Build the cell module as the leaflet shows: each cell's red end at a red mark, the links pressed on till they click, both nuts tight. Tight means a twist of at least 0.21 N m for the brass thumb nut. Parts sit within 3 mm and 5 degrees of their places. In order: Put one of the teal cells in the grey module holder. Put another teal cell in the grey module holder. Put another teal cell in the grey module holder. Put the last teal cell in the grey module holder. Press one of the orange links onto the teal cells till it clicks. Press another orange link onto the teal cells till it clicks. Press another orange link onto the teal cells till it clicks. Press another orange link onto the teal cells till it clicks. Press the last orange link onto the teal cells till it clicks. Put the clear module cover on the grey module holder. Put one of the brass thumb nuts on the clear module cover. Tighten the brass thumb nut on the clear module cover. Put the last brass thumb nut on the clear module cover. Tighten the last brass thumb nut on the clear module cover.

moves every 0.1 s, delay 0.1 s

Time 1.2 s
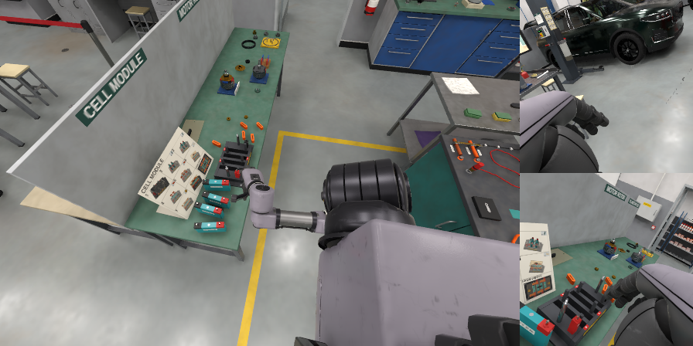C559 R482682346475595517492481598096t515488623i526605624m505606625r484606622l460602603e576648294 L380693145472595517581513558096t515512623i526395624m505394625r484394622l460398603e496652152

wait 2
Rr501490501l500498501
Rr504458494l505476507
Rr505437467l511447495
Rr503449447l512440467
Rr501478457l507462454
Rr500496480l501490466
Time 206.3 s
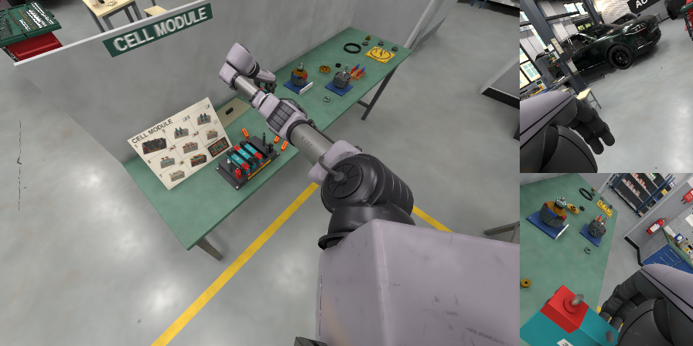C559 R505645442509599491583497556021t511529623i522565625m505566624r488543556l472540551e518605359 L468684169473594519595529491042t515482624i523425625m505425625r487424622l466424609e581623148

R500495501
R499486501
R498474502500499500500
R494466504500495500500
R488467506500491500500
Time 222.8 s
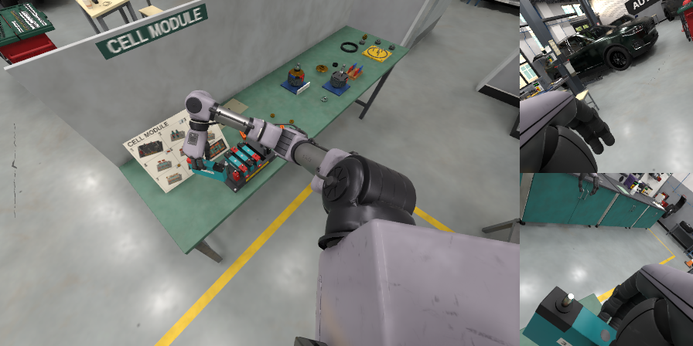C559 R446657355500600500470500405022t515529624i522565625m505565625r488543556l472540551e523623350 L468684169473595519595529491042t515482624i523425625m505425625r487424622l466424609e581623148

B504441464
B504440463
B504443465
B504452471
B503464477
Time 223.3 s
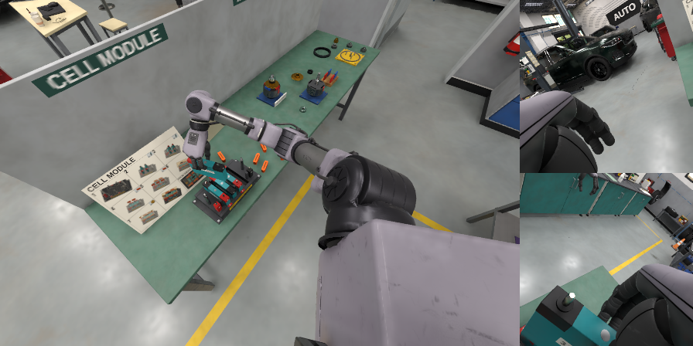C559 R447657356500600500469500405022t516529624i522565625m505565625r488543556l472540551e523622350 L468684170474594519595529491042t515482624i523425625m505425625r487424622l466424609e581623148

B502479486
hold
hold
hold
hold
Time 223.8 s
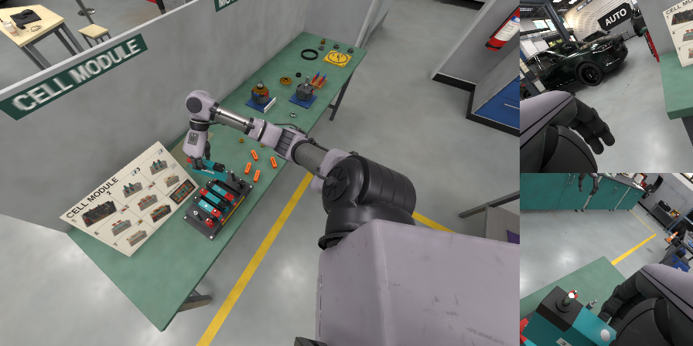C559 R446657356500600500469500405022t516529624i522565625m505565625r488543556l472540551e523623350 L468684169473594519595529491042t515482624i523425625m505425625r487424622l466424609e581623148

hold
hold
hold
R504505502500503500500
R510515504500506500500
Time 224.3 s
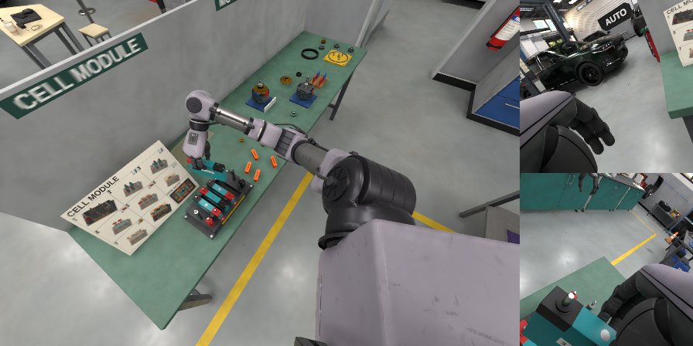C559 R446657356500600500469500405022t516529624i522565625m505565625r488543556l472540551e523623350 L468684169473594519595529491042t515482624i523425625m505425625r487424622l466424609e581623148

R516525506500510501500
R519530508500512501500t502522492
R520532508500513501500
R518530508500512501500
R514525506500509501500
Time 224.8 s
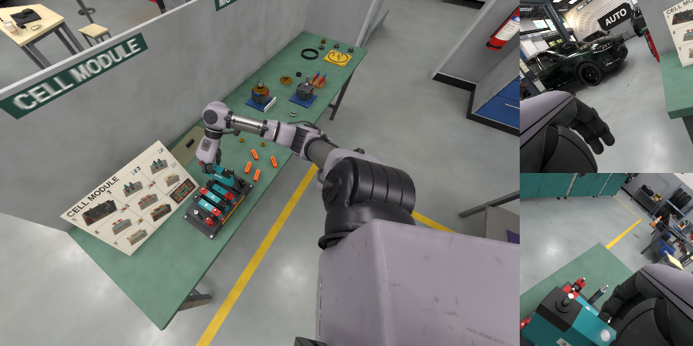C559 R454671359499600500453500412022t515529624i522565625m505565625r488543556l472540551e538621353 L468684169473594519595529491042t515482624i523425625m505425625r487424622l466424609e581623148

R509516504500506501500t502524492
R503507502
R500500501
hold
R500497501
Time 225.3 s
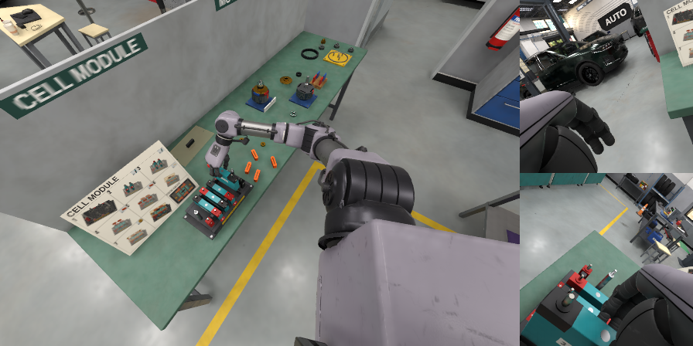C559 R459680360498600500445499417022t515529624i522565625m505565625r488543556l472540551e544621353 L468684169473594519595529491042t515482624i523425625m505425625r487424622l466424609e581623148

R500499501501500500500
R501508501502500501500
R502517500502500502500
R503521500501500502500
R502520500501500502500
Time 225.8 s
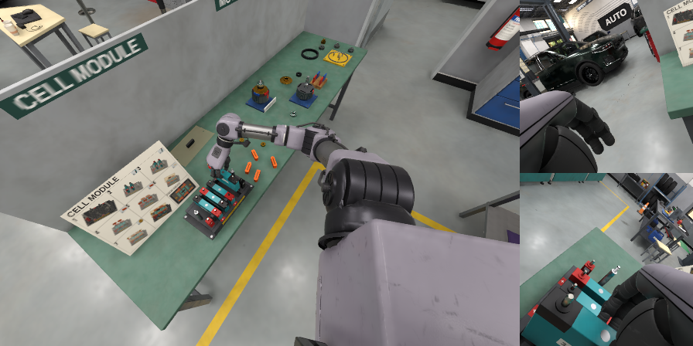C559 R459684361497600502445500417022t515529624i522565625m505565625r488543556l472540551e545623351 L468684169473594519595529491042t515482624i523425625m505425625r487424622l466424609e581623148

R500518500501500502500
R500515500
R499507500501500501500
R500501501
hold
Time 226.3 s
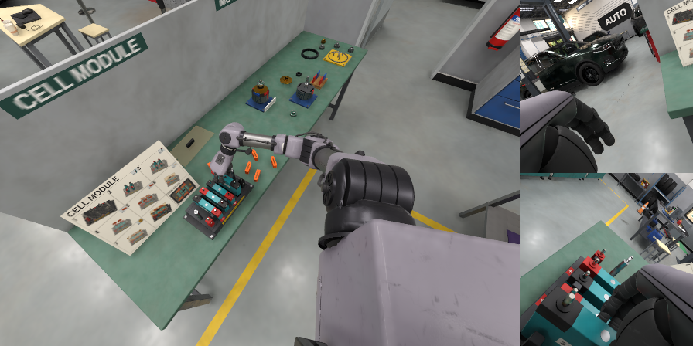C559 R460693360494600503445500417022t515529624i522565625m505565625r488543556l472540551e544628347 L468684169473594519595529491042t515482624i523425625m505425625r487424622l466424609e581623148

hold
hold
R499497501
R499498501t502523492
R498501501
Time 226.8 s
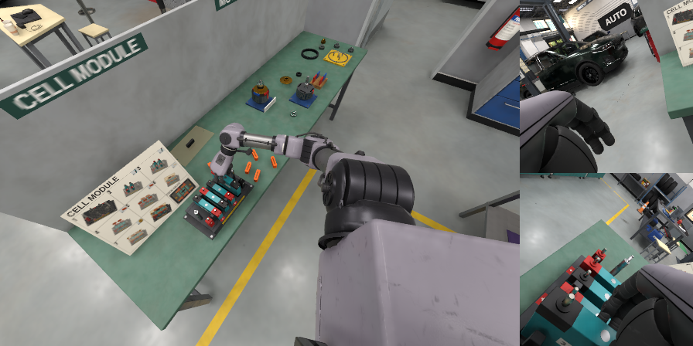C559 R460694360494600504445500417022t515529624i522565625m505565625r488543556l472540551e544628347 L468684169473594519595529491042t515482624i523425625m505425625r487424622l466424609e581623148

R499504500
R499505500
R501504500
R502501499
R501501500
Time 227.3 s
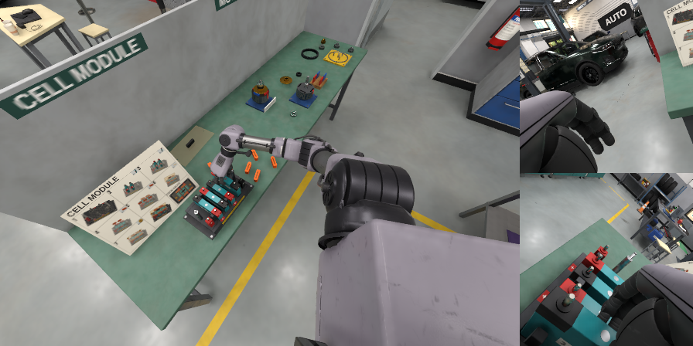C559 R460697360494600503445500417022t515529624i522565625m505565625r488543556l472540551e543630345 L468684169473594519595529491042t515482624i523425625m505425625r487424622l466424609e581623148

R498503502498500498500
R497505503497500497500
R496506503498500497500
R498505502
hold
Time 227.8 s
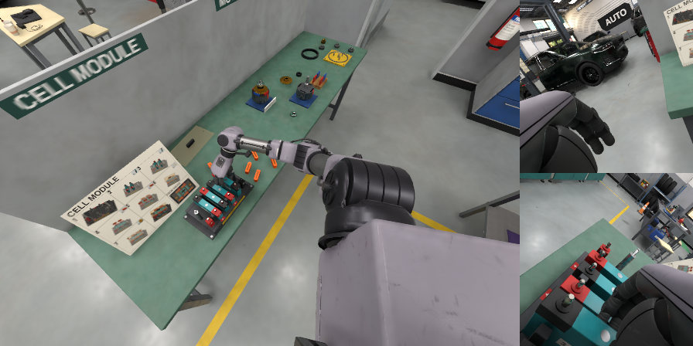C559 R459700361498600501445499417022t515529624i522565625m505565625r488543556l472540551e538632343 L468684169473594519595529491042t515482624i523425625m505425625r487424622l466424609e581623148

hold
hold
hold
hold
R498497501
hold
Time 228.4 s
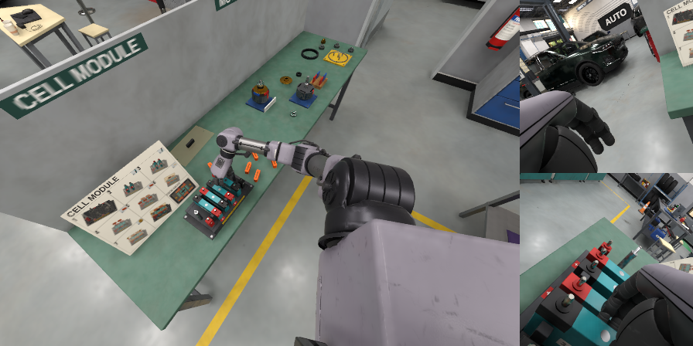C559 R459701361498600501445499417022t515529624i522565625m505565625r488543556l472540551e537633343 L468684169473594519595529491042t515482624i523425625m505425625r487424622l466424609e581623148

hold
hold
R500500500
R500503500
R499504501
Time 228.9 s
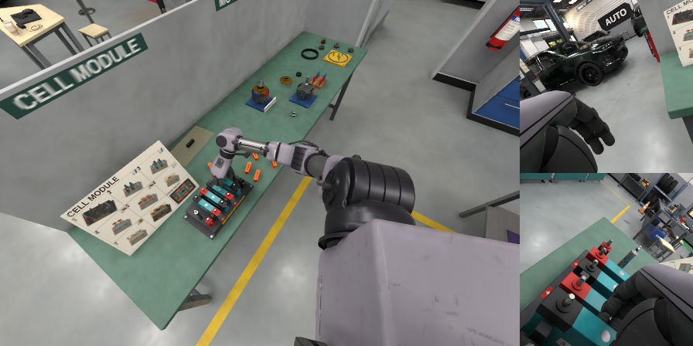C559 R459701361498600501445499417022t515529624i522565625m505565625r488543556l472540551e537633343 L468684169473594519595529491042t515482624i523425625m505425625r487424622l466424609e581623148

R499502501
R499501501
R500503501t502518495i499491498m500490496
R499502501t501506499i500497500m500497499
Rt500499500i500501500m500501500
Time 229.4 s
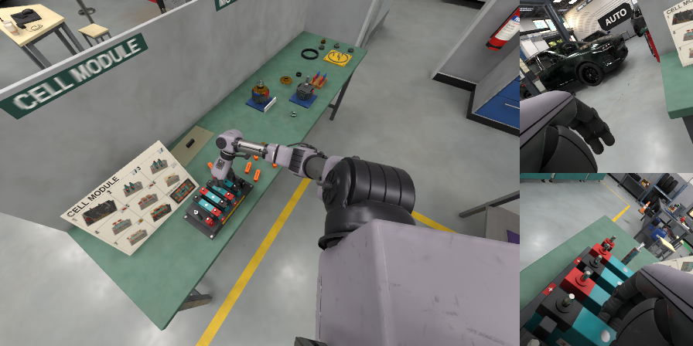C559 R459704361498600500445499416022t515528624i522565625m505565625r488543556l472540551e536634341 L468684169473594519595529491042t515482624i523425625m505425625r487424622l466424609e581623148

hold
R500499500i500501499m500501500
Rt500500499i500501500m500501500
Ri500501500m500501500
Rm500501500
hold
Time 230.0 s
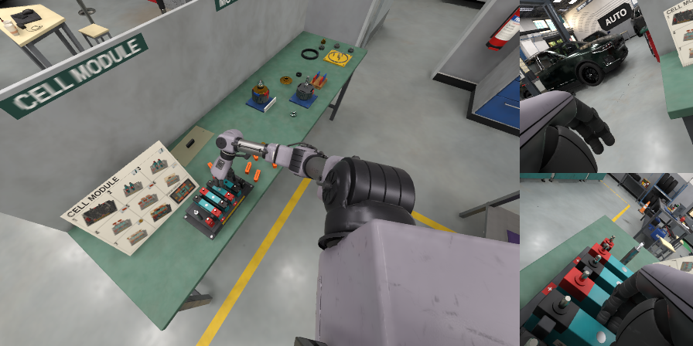C559 R459704361498600501445499417027t515526624i522568625m505567625r488543556l472540551e536634341 L468684170473594519595529491042t515482624i523425625m505425625r487424622l466424609e581623148

R500500500i500499500
Rm500501500
hold
R501500499
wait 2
Rt500500501r500497510l501498508
R500501500t500502500i500499500m500499500l501498509
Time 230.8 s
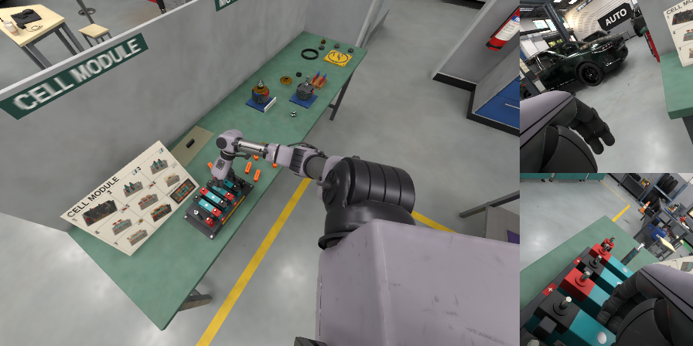C559 R459704361498600501445499417027t515526624i522567625m505568625r488543556l472540551e536634341 L468684170473594519595529491042t515482624i523425625m505425625r487424622l466424609e581623148

Rt500501500
R500500500i500501500m500501500
R500499500t500499500i500502500r500500501
Rt500499500m500502500
R500499500
R500498500t500499500
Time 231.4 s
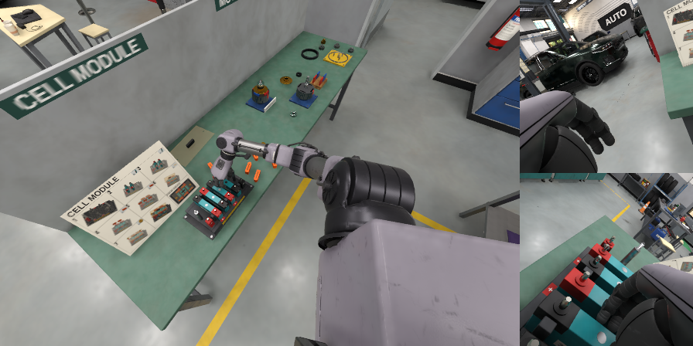C559 R459704361498600501445499417028t515526624i522568625m505568625r489540566l473538560e536634341 L468684170473594519595529491042t515482624i523425625m505425625r487424622l466424609e581623148

R499493500
R499485502500500501500
R496475507501501503500
R492466513502503506500
R488463518503505509500i500501500m500501500
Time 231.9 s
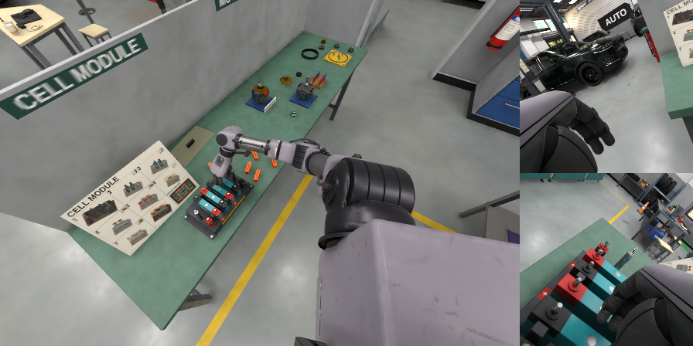C559 R458697362496600501444499417029t515525624i522569625m505569625r489540566l473538560e539631344 L468684170473594519595529491042t515482624i523425625m505425625r487424622l466424609e581623148

R484463524503507511500
R481466529502508511500t500499500
R478468532501508510500
R477470533500509510500i500501500m500501500
R477472533499509509500t500499500
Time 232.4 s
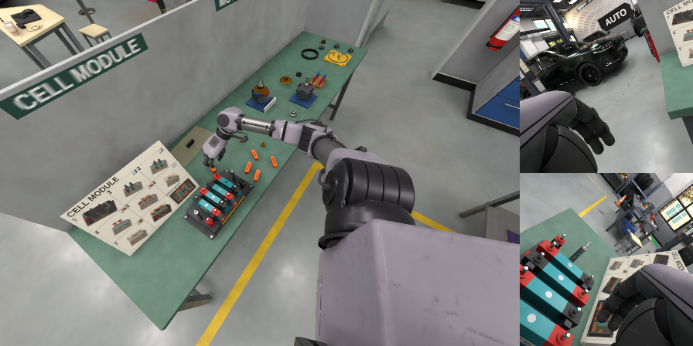C559 R449679375479598507435492424031t515524624i523570625m505570625r489540566l473538560e541619354 L468684170473594519595529491042t515482624i523425625m505425625r487424622l466424609e581623148

R478475533498508509500
R478478532496508509500
R482486526496506508500
R486495519497504506500
R491500513498503504500
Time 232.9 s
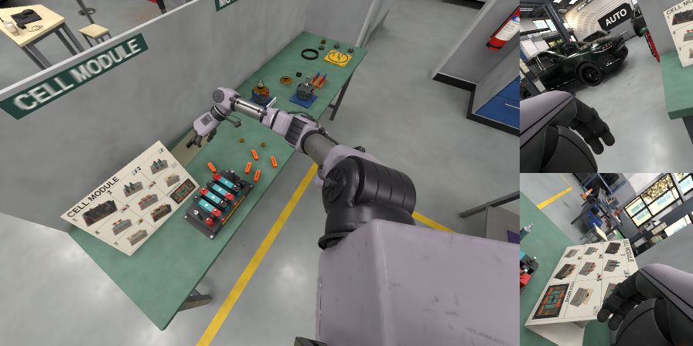C559 R437666391465594506428477435032t515523624i523571625m505571625r489540566l473538560e531616356 L468684170473594519595529491042t515482624i523425625m505425625r487424622l466424609e581623148

hold
hold
hold
hold
hold
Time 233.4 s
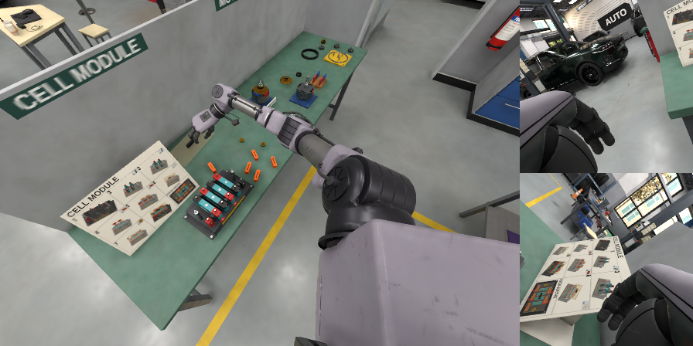C559 R434666395462592505427474437032t515523624i523571625m505571625r489540566l473538560e526616355 L468684170473594519595529491042t515482624i523425625m505425625r487424622l466424609e581623148

R500503500e500503500 L500503500e500503500
R500508500e500508500 L500508500e500508500
R500514500e500514500 L500514500e500514500
R500519500e500519500 L500519500e500519500
R500524500e499522499 L500524500e500522501
R500527500e498523498 L500527500e499523502
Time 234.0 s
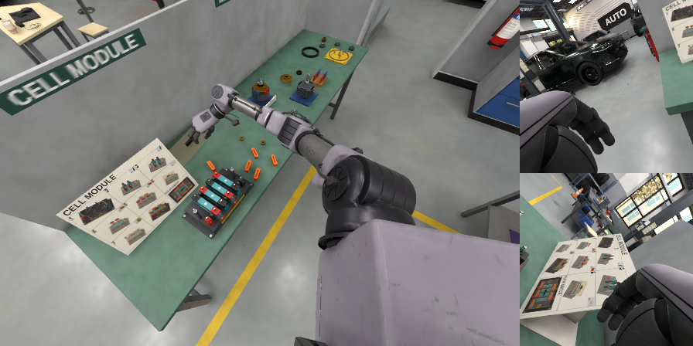C559 R434667395462592505427474437032t515523624i523571625m505571625r489540566l473538560e526616355 L468684170473594519595529491042t515482624i523425625m505425625r487424622l466424609e581623148

R500525500e498522499 L500524500e499522501
R500522500e500521500 L500521500e500521500
R500521500e500521500 L500521500e500521500
R500519500e501520500 L500519500e500520500
R500520500e500521500 L500520500e500521500
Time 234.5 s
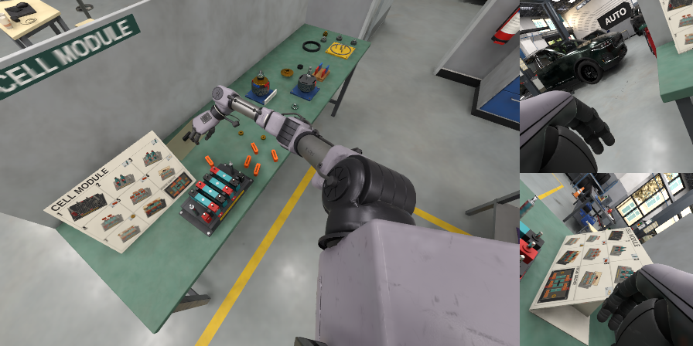C559 R434668395462592505427474437032t515523624i523571625m505571625r489540566l473538560e526616355 L468686170473594519595529491042t515482624i523425625m505425625r487424622l466424609e581624149

R500521500e500522500 L500521500e500521500
R500520500e501521500 L500520500e500521500
R500520500e501521500 L500520500e500521500
R500521500e500521500 L500521500e500521500
R500521500e500521500 L500521500e500521500
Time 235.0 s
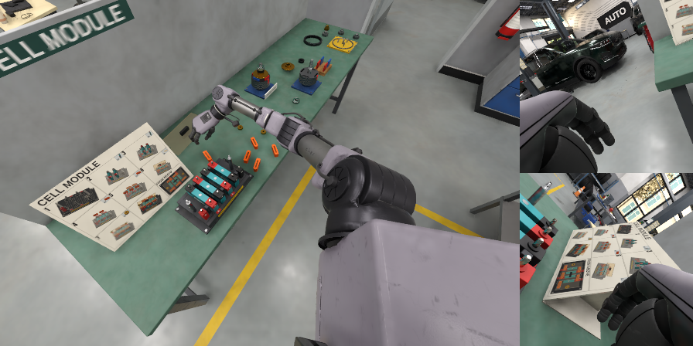C559 R434668395462592505427474437032t515523624i523571625m505571625r489540566l473538560e526616355 L468686170473594519595529491042t515482624i523425625m505425625r487424622l466424609e581623148

R500521500e500521500 L500521500e500521500
R500521500e500521500 L500521500e500521500
R500521500e500521500 L500520500e500521500
R500521500e500521500 L500521500e500521500
R500519500e501521501 L500520500e500521499
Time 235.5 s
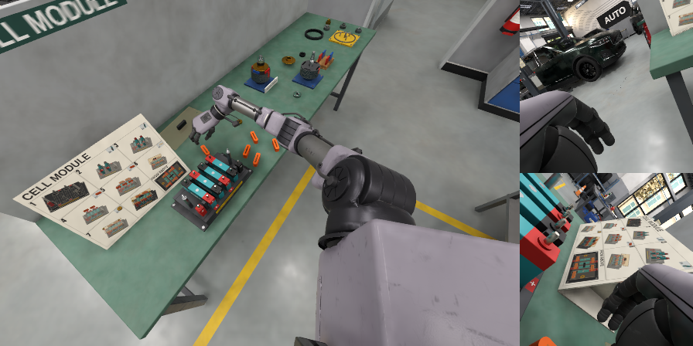C559 R434668395462592505427474437032t515523624i523571625m505571625r489540566l473538560e526616355 L468686170473594519595529491042t515482624i523425625m505425625r487424622l466424609e581623148

R500514500e503519502 L500515500e501519498
R500509500e503512502 L500508500e501512498
hold
hold
R500509500
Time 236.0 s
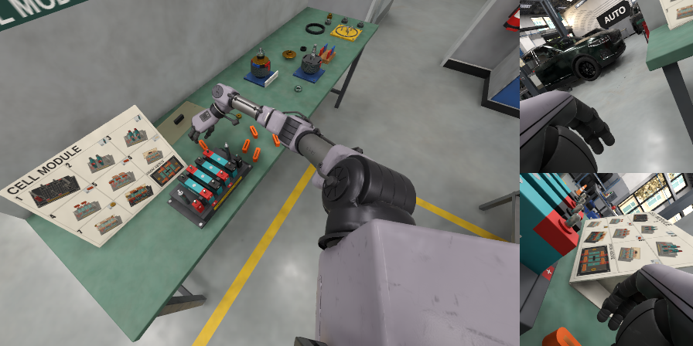C559 R434666395462592505427474437032t515523624i523571625m505571625r489540566l473538560e527616355 L468684170473594519595529491042t515482624i523425625m505425625r487424622l466424609e581623148

R499517500
R499518499
R499516500
R500514501
R500512500t500501500i500498500m500498500
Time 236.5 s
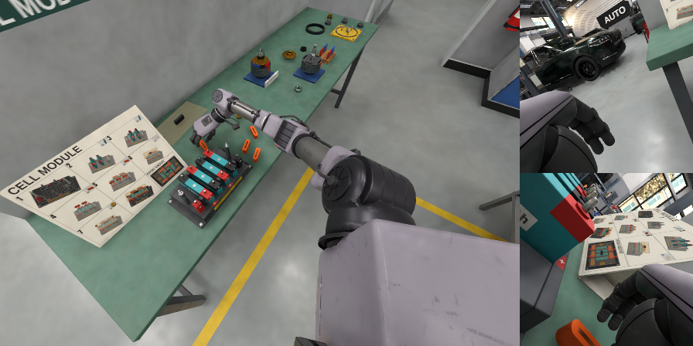C559 R434673395462592505427474437032t515523624i523571625m505571625r489540566l473538560e523618353 L468684169473594519595529491042t515482624i523425625m505425625r487424622l466424609e581623148

R500511499t500505500i499494500m500495500
R500510500t500508500i499491500m500492500
R500507500t500510500i499494500m500495500
Rt500504500i499494500m500495500
Rt500499500i500498500m500499500
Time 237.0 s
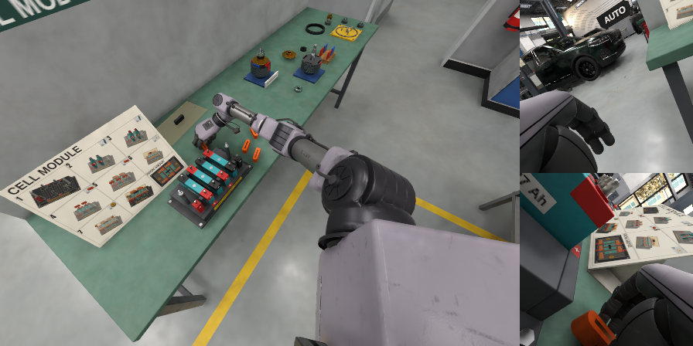C559 R434678395462592505427474437019t515530624i522563626m505564625r489540566l473538560e520619352 L468684170473594519595529491042t515482624i523425625m505425625r487424622l466424609e581623148

Rt501510496i499492497m500494497r500501499l500500499
Rt503522492i499488495m500489495r500500497l500500497
Rt504530488i499485494m500486494
Rr500500497
Rt504529488i499485495r500500497l500500498
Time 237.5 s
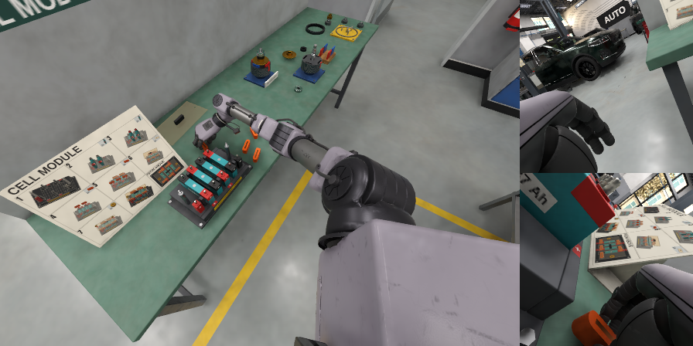C559 R434678395462592505427474437015t515531624i522561625m505561624r489540563l473538557e520619352 L468684170473594519595529491042t515482624i523425625m505425625r487424622l466424609e581623148

R500498500r500500497l500500498
R500495500r500500497l500500498
R500489500r500501497l500500498
R500485500t504527489r500501497l500501498
R500483501
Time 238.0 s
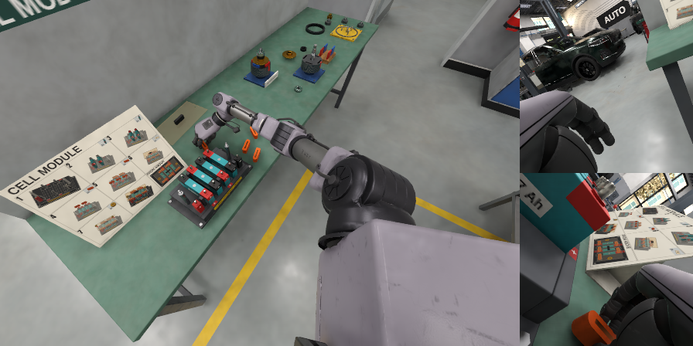C559 R434676395462592505427474437015t515532624i522561625m505561625r489540559l473538554e521618352 L468684169473594519595529491042t515482624i523425625m505425625r487424622l466424609e581623148

R500483501t504526490i499486495m500489495r500501498l500501498
R500490500t503525490
R500496500i499487495r500502499l500501498
hold
Rl500501499
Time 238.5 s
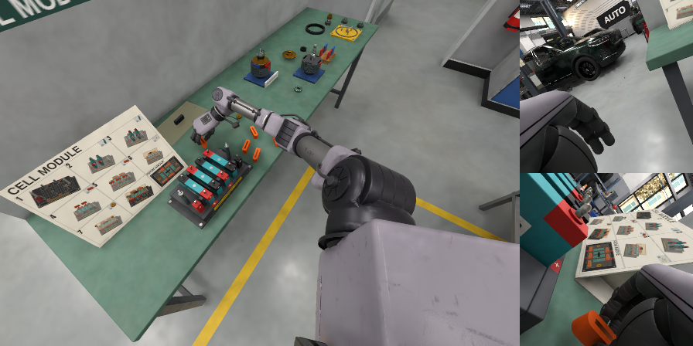C559 R434670395462592505427474437015t515532624i522561625m505561625r488543556l472540551e525617354 L468684170473594519595529491042t515482624i523425625m505425625r487424622l466424609e581623148

R500498500
R500490499500501500500
R500480497500503500500
R500471490500508499500
R499468482500512499500
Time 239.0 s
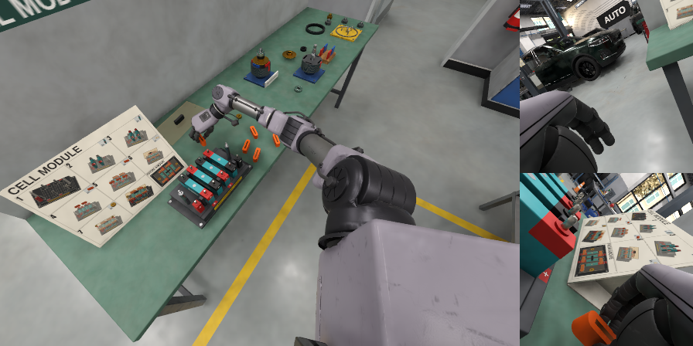C559 R434664394463593507425474440015t515532624i522561625m505561625r488543556l472540551e528616355 L468684170473594519595529491042t515482624i523425625m505425625r487424622l466424609e581623148

R499474475500515499500
R498482473500517500500
R498487471500518500500
R498489470499518500500
R497491471499518500500
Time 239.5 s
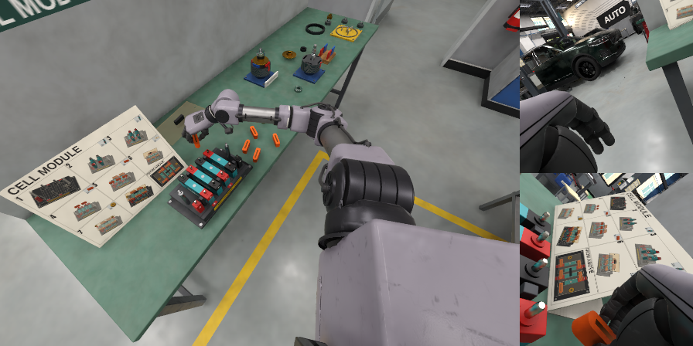C559 R434653381468593518410476464015t515532624i522561625m505561625r488543556l472540551e547609359 L468684170473594519595529491042t515482624i523425625m505425625r487424622l466424609e581623148

R497491472500518500500
R497491473500519500500
R497491474500519499500
R497491474500519499500
R497491475500519499500
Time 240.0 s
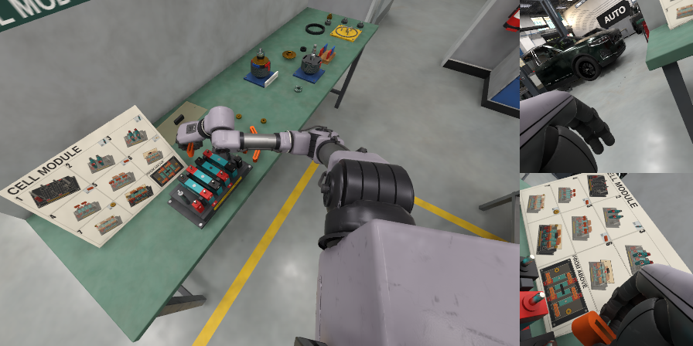C559 R433648367477594526403477496015t515532624i522561625m505561625r488543556l472540551e548623350 L468684170473595519595529491042t515482624i523425625m505425625r487424622l466424609e581623148

R497491475500518499500
R497491474500518499500
R497492473500519498500
R497494473500519498500
R497496475500517498500
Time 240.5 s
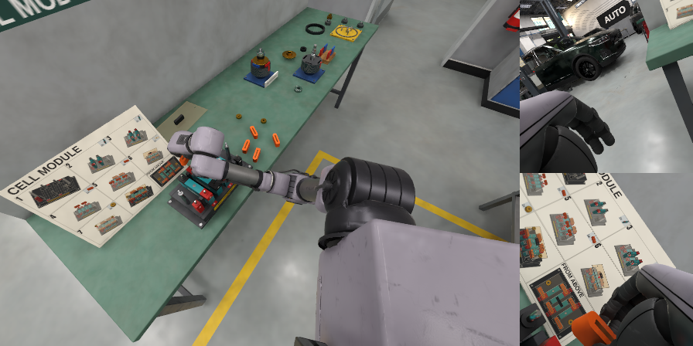C559 R432643353487594532407478529015t515532624i522561625m505561625r488543556l472540551e529646323 L468684170473595519595529491042t515482624i523425625m505425625r487424622l466424609e581623148

R497499477500515498500
R498505482500512498500
R498510487500509498500
R499508494
R499503498
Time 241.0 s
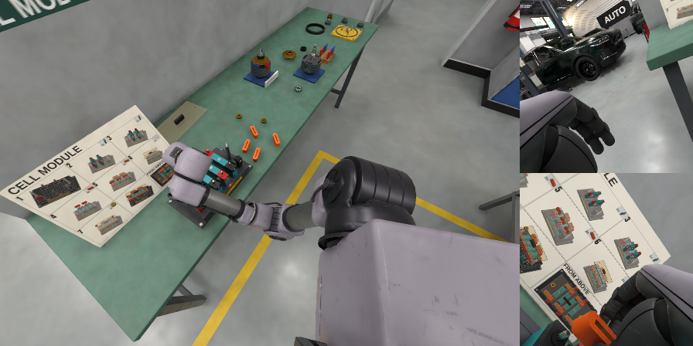C559 R431645344496594533416479550015t515532624i522561625m505561625r488543556l472540551e515652296 L468684169473594519595529491042t515482624i523425625m505425625r487424622l466424609e581623148

hold
hold
R500504500499500499500
R500508501499501498500
R500509501499501498500
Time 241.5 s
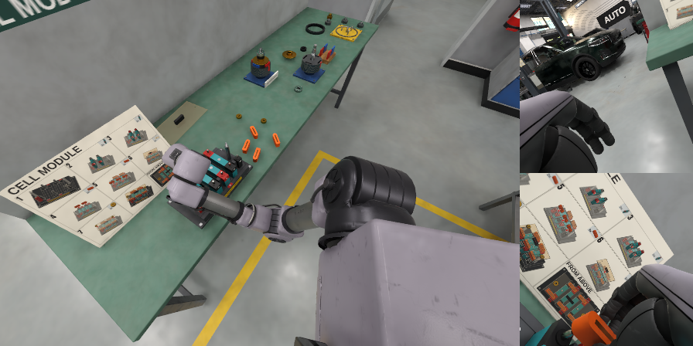C559 R431646344498595533415481550015t515532624i522561625m505561625r488543556l472540551e514652294 L468684170473594519595529491042t515482624i523425625m505425625r487424622l466424609e581623148

R500508500
R500508500
R500508500
R500508500
R500508500
